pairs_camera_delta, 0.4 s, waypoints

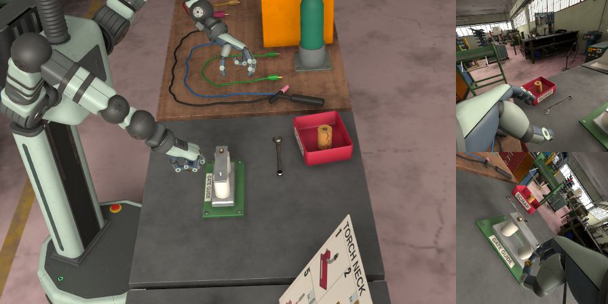R -96 49 1713, 9 76 65, 99 -13 2, 3, tips 15 27 91, 15 48 92, 5 38 53, -9 36 47. L 25 -224 1891, 2 100 2, -100 2 10, 60, tips 13 -3 104, 20 -75 106, 5 -76 106, -9 -34 55. Base. Camera 1247, -8 -76 -65

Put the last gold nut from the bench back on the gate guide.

R: position x=+75 y=-5 z=-10 rotation rx=-0.1 ry=-1.4 rz=-1.0 grip=-3 thumb thumb_x=+0 thumb_y=+6 thumb_z=-3 index index_x=+1 index_y=-7 index_z=-4 middle middle_x=+0 middle_y=+0 middle_z=+1 ring ring_x=+0 ring_y=+0 ring_z=+1 | L: position x=+2 y=+1 z=+0 rotation rx=+0.1 ry=-0.1 rz=+0.1 grip=+1 thumb thumb_x=+0 thumb_y=+0 thumb_z=+0 index index_x=+0 index_y=+0 index_z=+0 middle middle_x=+0 middle_y=+0 middle_z=+0 ring ring_x=+0 ring_y=+0 ring_z=+0 | base forward=+0 left=+0 turn_left=+0.0
